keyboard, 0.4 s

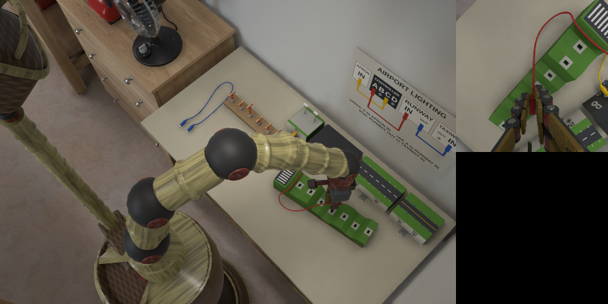R 225 1433 537, 0 100 -1, -9 1 100, 10. Base. Camera 1571, -7 89 46, 100 8 0

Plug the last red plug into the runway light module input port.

> d48 f35 w54 q24 x10
